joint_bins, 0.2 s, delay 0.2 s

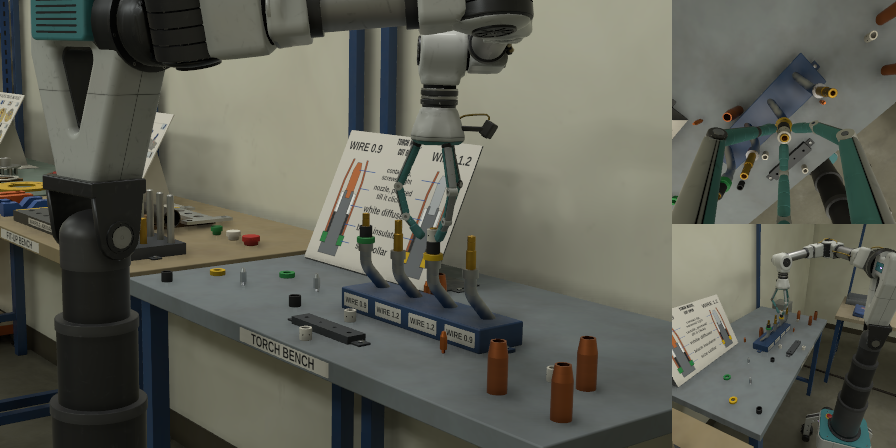R joints 103 54 -112 100 -84 78 38, 490 -239 169, -3 0 -100, -100 -9 3, 27, tips 0 -19 199, 17 10 199, -17 10 200. Torso joints 432. Base. Camera -884 -1366 482, 70 69 -17, 70 -71 1

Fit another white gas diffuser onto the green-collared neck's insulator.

138 129 125 129 134 132 127 42 128 127 128 129 129 128 128 128 128 128 128 128 128
